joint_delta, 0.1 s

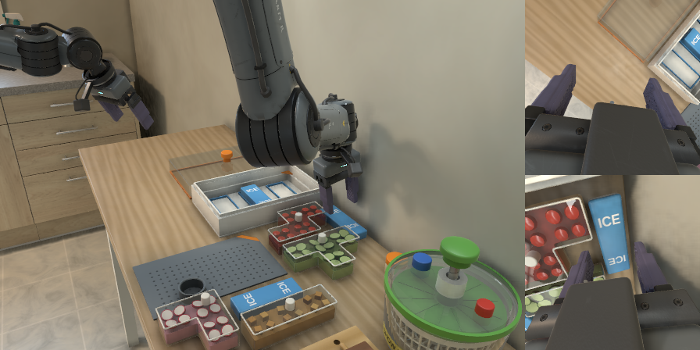R joints 0 13 -11 82 -18 -71 -31, 442 -269 71, 15 -9 -98, 85 -49 18, 57. L joints -30 43 -35 133 27 -62 28, 289 220 225, 50 0 -87, 0 -100 0, 94. Torso joints 744. Base. Camera -393 -587 575, 76 48 -45, 54 -84 0

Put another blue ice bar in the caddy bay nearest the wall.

R509506483475513520501500 B500500500
